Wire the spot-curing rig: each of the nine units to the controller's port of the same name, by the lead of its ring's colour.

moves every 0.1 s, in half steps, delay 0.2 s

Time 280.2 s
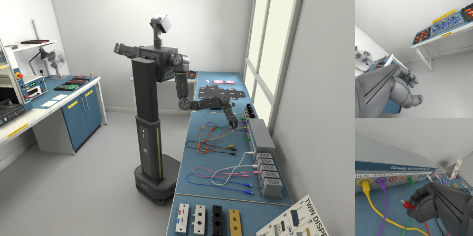C528 R600703594510599504537500407007t513531603i520550605m505550604r492536548l482535543e510662612 L408668821508600505552500415026t513480604i520441606m505441605r492466556l482467550e365588757

R507510486499550503500e573498609
R504514490498550501500e568490589
R502518493498550501500e564484574
R500518496498542501500e553484557
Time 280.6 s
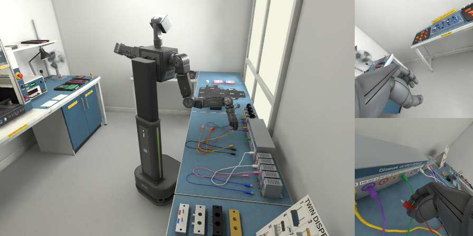C528 R602704592509600502512501401007t513531603i520550605m505550604r492536548l482535543e520666633 L408668822508600505552500415026t513480604i520441606m505441605r492466556l482467550e365588757

R497516499498534501500e541486544
R497510499498522501500e530488531
Re520492524
R499502498500506500500
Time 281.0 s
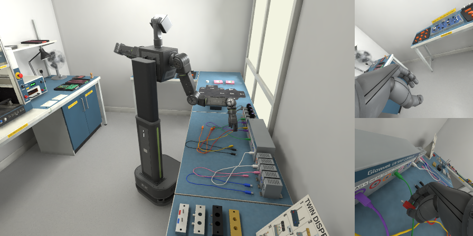C528 R602707591509600499489500401007t513531603i520550605m505550604r492536548l482535543e529664643 L408668822508600505552500415026t513480604i520441606m505441605r492466556l482467550e365588757

Re512494519
hold
Re511494522
hold
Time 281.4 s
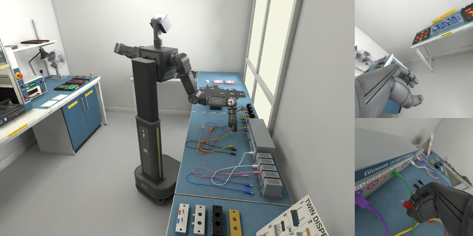C528 R602707591509600499485500401007t513531603i520550605m505550604r492536548l482535543e532663646 L408668822508600505552500415026t513480604i520441606m505441605r492466556l482467550e365588757

hold
R499500498
hold
hold
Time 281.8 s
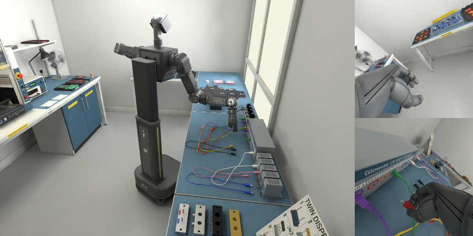C528 R602707591509600499485500401007t513531603i520550605m505550604r492536548l482535543e533662649 L408668822508600505552500415026t513480604i520441606m505441605r492466556l482467550e365588757

hold
hold
R499500498
R497500497
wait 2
R499500498
hold
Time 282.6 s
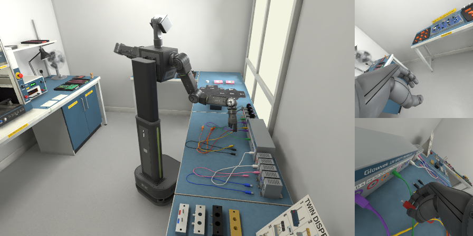C528 R602707591509600499485500401007t513531603i520550605m505550604r492536548l482535543e533662649 L408668822508600505552500415026t513480604i520441606m505441605r492466556l482467550e365588757

hold
R524506495e531484507
R548514490e561470508
R575522488e587456498
R585526488e590452477
R582520489
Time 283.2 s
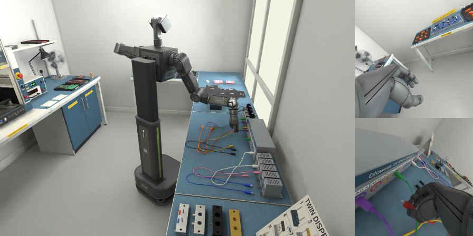C528 R605709591509600499485500401007t513531603i520550605m505550604r492536548l482535543e536660650 L408668822508600505552500415026t513480604i520441606m505441605r492466556l482467550e365588757

R567510489
R548504492
R532500494
R524500495
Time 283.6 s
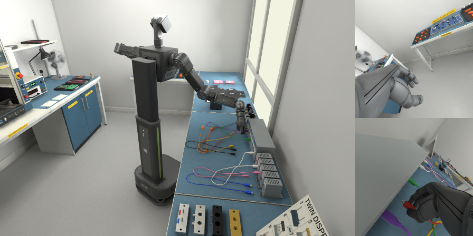C528 R618712589508600499485500401007t513531603i520550605m505550604r492536548l482535543e549653646 L408668821507600505552500415026t513480604i520441606m505441605r492466556l482467550e365588757

R518500497
R514500497
hold
hold
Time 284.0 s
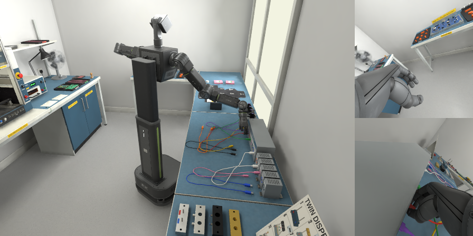C528 R621712589509600499485500401007t513531603i520550605m505550604r492536548l482535543e553650642 L408668822508600505552500415026t513480604i520441606m505441605r492466556l482467550e365588757

hold
hold
R506500500t505528485i497485493m500485492
R509500501t508540472i496477489m499478487
R513500501t508540471i496477488m497477487
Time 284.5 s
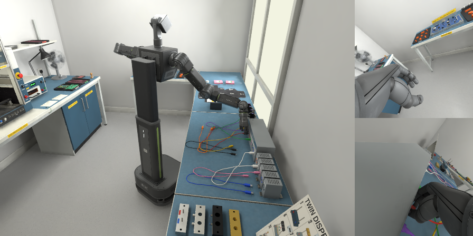C528 R622712589509600499485500401007t512531603i520550605m505550604r492536548l482535543e554650641 L408668822508600505552500415026t513480604i520441606m505441605r492466556l482467550e365588757

R516500502i496477488
Rt509540470i497476487m498477486
Rr499501499
hold
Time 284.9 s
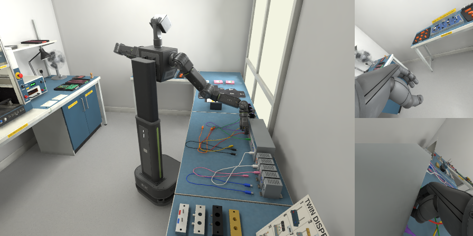C528 R623712589509600499485500401005t512532603i519550605m505550605r492536548l482535543e555649641 L408668822508600505552500415026t513480604i520441606m505441605r492466556l482467550e365588757

hold
R511502500
R514502499
R517502500
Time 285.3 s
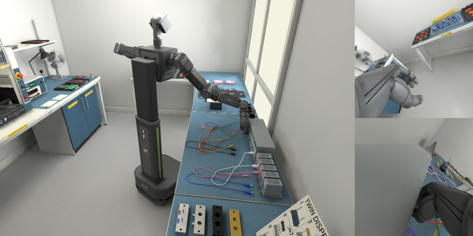C528 R623712589509600499485500401005t512532603i519550605m505550605r491536547l482535543e555648641 L408668822508600505552500415026t513480604i520441606m505441605r492466556l482467550e365588757

R520502501
R520502503
R520500503
hold
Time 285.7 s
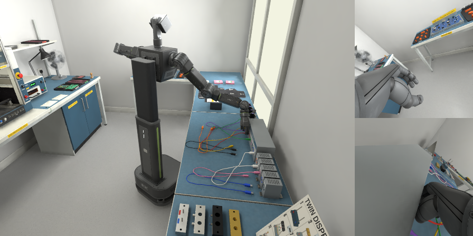C528 R624712589509600499485500401005t512532603i519550605m504550605r491536547l482535543e556648640 L408668821508600505552500415026t513480604i520441606m505441605r492466556l482467550e365588757

hold
hold
R516502502
R509502501
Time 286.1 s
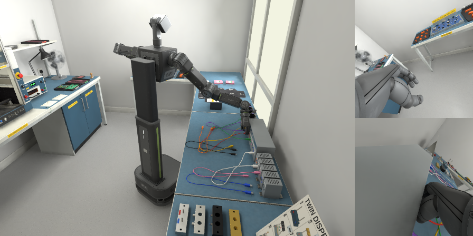C528 R624712589508600499485500401005t510533602i518550605m504550605r491536547l482535543e557647639 L407668821508600505552500415026t513480604i520441606m505441605r492466556l482467550e365588757

R502500499
R499500498
R497500497
hold
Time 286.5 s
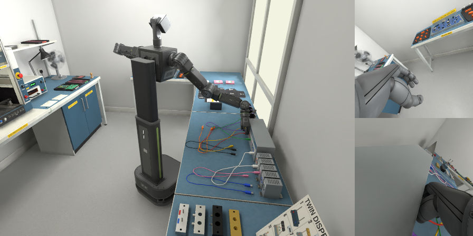C528 R624712589509600499485500401005t510533602i518550605m504550605r491536547l482535543e557647639 L408668821508600505552500415026t513480604i520441606m505441605r492466556l482467550e365588757

hold
hold
Rt508540471
hold
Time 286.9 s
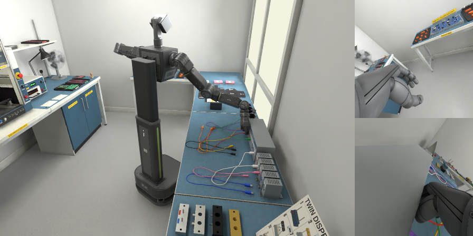C528 R624712589509600499485500401005t512532603i519550605m505550605r491536547l482535543e555648640 L408668822508600505552500415026t513480604i520441606m505441605r492466556l482467550e365588757

hold
Rt504523489i499487495m500488494
Rt501500500i500499500m500499500
Rt500499500i500501500m500501500
Rt500499500i499502500m499501500
Rt500499499i499502499m500502499
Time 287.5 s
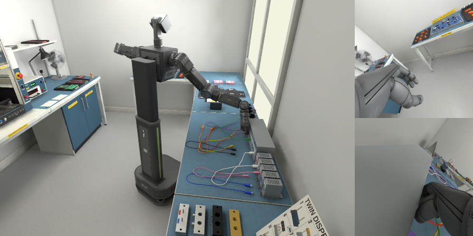C528 R624712588509600499485500401008t512530603i520551605m505551606r491536547l482535543e555648640 L408668822508600505552500415026t513480604i520441606m505441605r492466556l482467550e365588757

Rt500498500i500502500m500502500
Rt501491501i500507500m500507500r500498502l500500501
Rt501492501i501506500m500506500r500499503l501498503
Rt501494501i501503500m500503500r500499506l501498504
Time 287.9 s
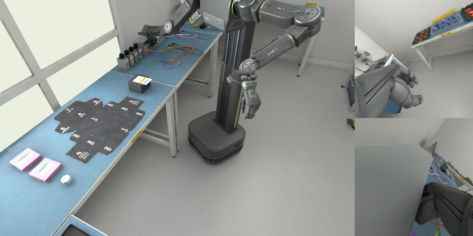C543 R440702717492600504545500589013t511528603i519554605m505554605r491536547l482535543e489638646 L571658428491600498477500597026t513480604i520441606m505441605r492466556l482467550e633578475

Rr500500504l500499502
R509492498r500500502l500500501
R518476493r500500502l500500501
R534462485e512524443
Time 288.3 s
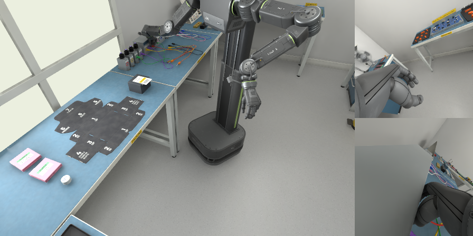C543 R440702717492600504545500589025t512521604i520559605m505558605r491535552l482533547e489639646 L571658428491600498477500597026t513480604i520441606m505441605r492466556l482467550e633578475

R552454475l500500501e510522419
R569458476500496500500r500500501l500500501e509518409
R586468485499490498500l501500501e520520418
R592482514500482497500l501500501e533526452
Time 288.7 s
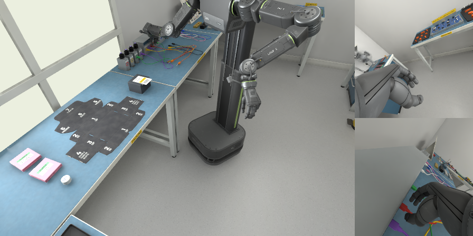C543 R445697715491600504545501589025t512521604i520558605m505558605r491535554l482533548e491641639 L571658428491600498477500597026t513480604i520441606m505441605r492466556l482467550e633578475

R585496549500470497500r500499501l501500501
R576504572500462497500l500500501
R574504582500456500500
R576502575500454500500
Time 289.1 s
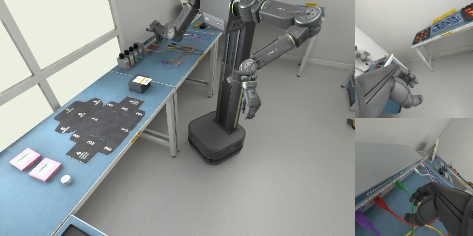C543 R458694717492600503535501594025t512520604i520558605m505558605r491534555l482533549e495645630 L571659428491600498477500597026t513480604i520441606m505441605r492466556l482467550e633578475

R582500564500454500500
R588500549501454502500
R595504535501456502500
R589510522501460502500
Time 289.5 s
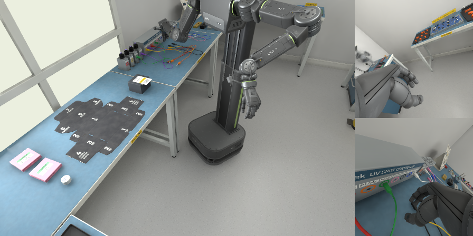C543 R470694728492600500512501599025t512521604i520558605m505558605r491534555l482533550e504650637 L571658428491600498477500597026t513480604i520441606m505441605r492466556l482467550e633579475

R574512514500468500500
R552512506500478500500
R531508503
hold
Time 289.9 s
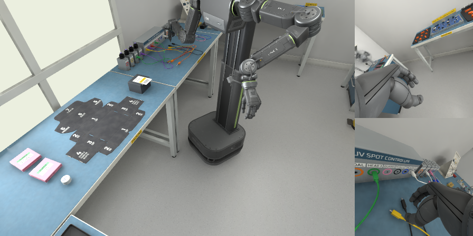C543 R483696731491600499491501600025t512521604i520558605m505558605r491534555l482533550e517655640 L572658428491600498477500597026t513480604i520441606m505441605r492466556l482467550e633579475

R506502500
hold
hold
hold
hold
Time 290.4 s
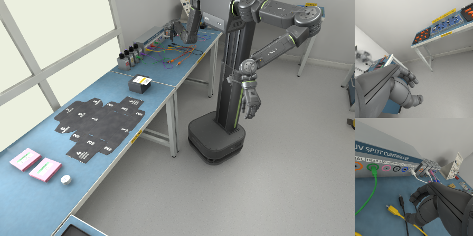C543 R485696731491600498487500599025t512521604i520558605m505558605r491534555l482533550e521656640 L571658428491600498477500597026t513480604i520441606m505441605r492466556l482467550e633579475

R491520502500498500500
R482542500
R476560499
R475566498
R480562498
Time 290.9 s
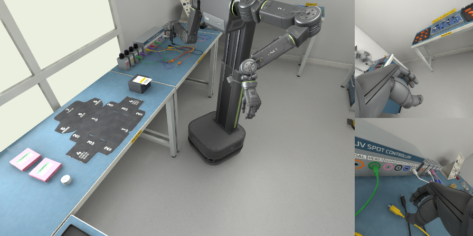C543 R484700731491600498487500599025t512521604i520558605m505558605r491534555l482533550e521656640 L572658428491600498477500597026t513480604i520441606m505441605r492466556l482467550e633579475

R486554499
R493546501
R497540500
R500528500
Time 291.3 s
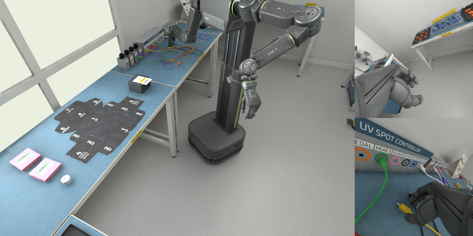C543 R481709731492600498487501599025t512521604i520558605m505558605r491534555l482533550e520655641 L571658428491600498477500597026t513480604i520441606m505441605r492466556l482467550e633579475

hold
R501512502500498500500m501503501
Rt500502500i500498500m500500501
Rt500505500i500496500m500498501
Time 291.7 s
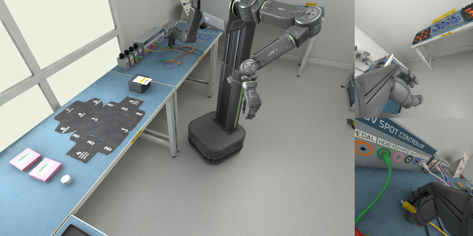C543 R480712731491600499487500599024t512521604i520558605m505555604r491534555l482533550e519655642 L572659427491600498477500597026t513480604i520441606m505441605r492466556l482467550e633579475

Ri500495500m500498501
Rt500504500i500495500m500497501
Rt500504500i500495500m500497501
Rt500504500i500495500m500497501
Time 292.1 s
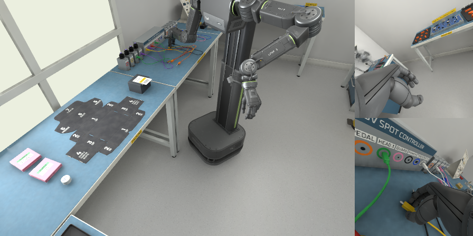C543 R480712731491600500486499599016t512525604i520554605m505552604r491534555l482533550e520655642 L572659428491600498477500597026t513480604i520441606m505441605r492466556l482467550e633579475

Rt500504500i500495500m500497501
Rt500499500i500495500m500502501
Rt500505498i499498499m500499499
Rt501514496i498495498m499496498r500500498l501500499
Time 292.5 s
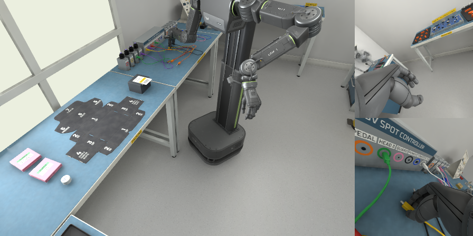C543 R480713731491600500486499599009t513527605i520549606m505548605r491534555l482533550e520655642 L572659428491600498477500597026t513480604i520441606m505441605r492466556l482467550e633579475

Rt502521492i498492496m499493497l501500498
Rt502521492i499491496m499493497r500500497
Rt502521492m500492497l501500498
R501506502m500492496r500500498l500500498
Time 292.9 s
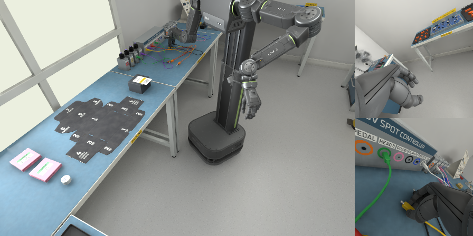C543 R480713731491600500486499599007t513528604i520548605m505547604r491534554l482533548e520655642 L572659428491600498477500597026t513480604i520441606m505441605r492466556l482467550e633579475

Ri498491497r500500498l500500498
Rr500500498l500500498
hold
Rr500500498l500501498
hold
R501502502
R501482502r500501499l500501499
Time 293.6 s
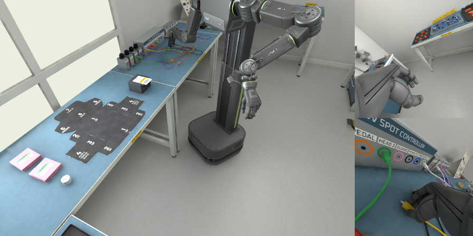C543 R481713731491600499486500599007t513529604i520548605m506547604r492533550l482534544e520655642 L572659428491600498477500597026t513480604i520441606m505441605r492466556l482467550e633579475

R501458502
R498430501500504500500t501517494i498492497m499493497r500501499l500501499
R494416500500508500500t501514495i498493497m499494497r500501499
R482416494500520500500t501515494
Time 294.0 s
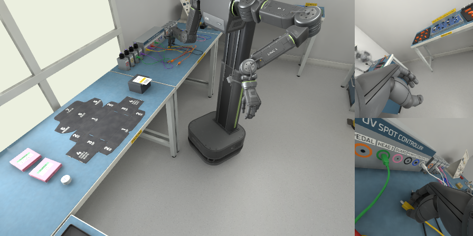C543 R481710731491600499486500599007t513529604i520548605m506548604r492534548l482535543e520655642 L571658428491600498477500597026t513480604i520441606m505441605r492466556l482467550e633579475

R471428490500532500500t502517494i498492497m500492497r500501499
R460452487500542500500t502519493i498490497
R456474485500548500500t502520492i499490496m499491496r500501499
R453492485500550500500m499490495
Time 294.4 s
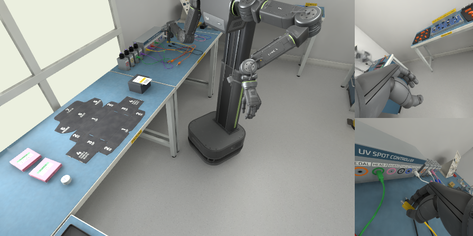C543 R478697730491600500496500600007t512529604i519549605m506548605r492535547l481535543e515654639 L572658428491600498477500597026t513480604i520441606m505441605r492466556l482467550e633579475

R454502486500548500500t502517493i499491496m499491495
R460510487500542500500t502515494i498492497m500492496
R470514489500532500500t502514496i498494498m499493497
R482510494500522500500
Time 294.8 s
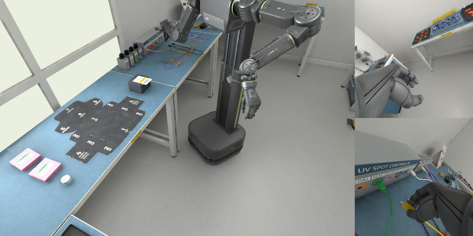C543 R471696727491600502522500597007t512529604i520548605m505548605r492536547l482535543e504650636 L571658428491600498477500597026t513480604i520441606m505441605r492466556l482467550e633579475

hold
Rt502514495
hold
hold
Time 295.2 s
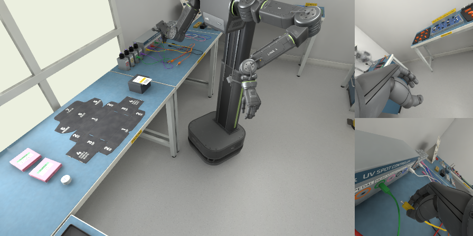C543 R467697726492600503534500594007t512529605i519549605m505548605r492536547l482535543e499647636 L571658428491600498477500597026t513480604i520441606m505441605r492466556l482467550e633579475

hold
B501503500
B505510499
B512522497
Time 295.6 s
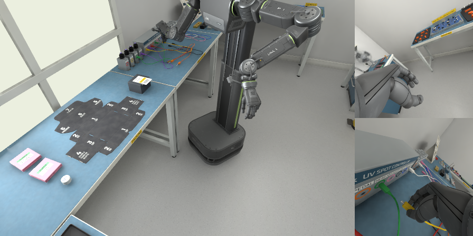C543 R467697726492600503534500594007t512529604i519549605m505548605r492536547l482535543e498647636 L571658428491600498477500597026t513480604i520441606m505441605r492466556l482467550e633579475

B518534495
B523544494
B527551493
B530556492
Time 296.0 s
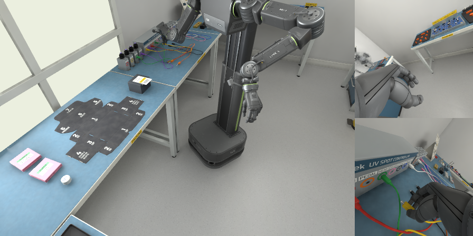C543 R469698717492600503535500594007t512529604i519549605m505548605r492536547l482535543e499647627 L570658418491600497478501598026t513480604i520441606m505441605r492466556l482467550e632579466

B531559492
R500502503 B530558492
B529555492
B526549493
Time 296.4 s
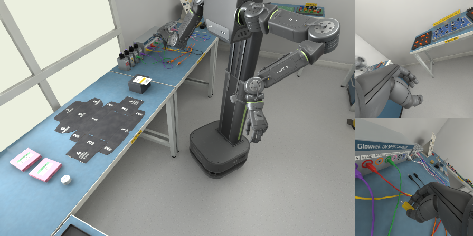C543 R473697692492600503537500593007t512529604i519549605m505548605r492536547l482535543e501647604 L567658390491600498480500598026t513480604i520441606m505441605r492466556l482467550e630579439

B522541494
B516531496
B510519497
B505508499
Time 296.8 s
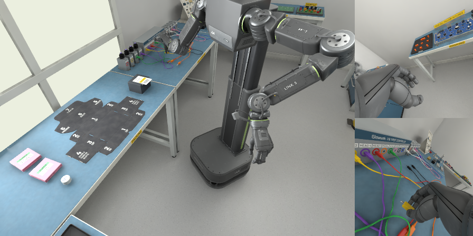C543 R476697671492600504539500592007t512529604i519549605m505548605r492536547l482535543e502647582 L564659368491600499482500598026t513480604i520441606m505441605r492466556l482467550e628578415

Rt501513495m500492496 B507502499
B515501498
B527502497
B538503495
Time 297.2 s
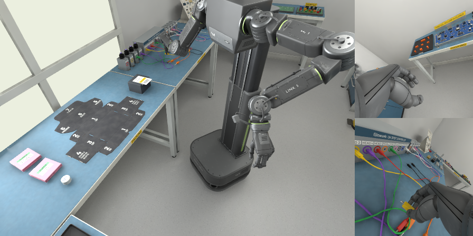C543 R476698669491600503539500592007t512529604i519549605m505548605r492536547l482535543e501647577 L563658365491600498483500599026t513480604i520441606m505441605r492466556l482467550e627578409

B547505494
B554506493
B559506493
B561505492
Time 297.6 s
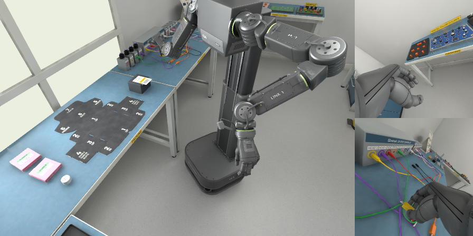C543 R463698661492600504541500591007t512528604i519549605m505548605r492536547l482535543e490647570 L546658356491600499484500599026t513480604i520441606m505441605r492466556l482467550e613579400

B560505492
B558505493
B554505494
B548505494
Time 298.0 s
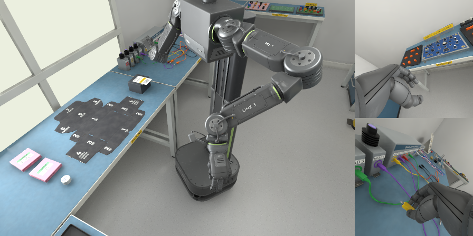C543 R445698650492600504543500590007t512528604i519548605m505548605r492536547l482535543e470647559 L521658343491600499487500599026t513480604i520441606m505441605r492466556l482467550e589579387

B540504495
B531503496
B520502497
hold
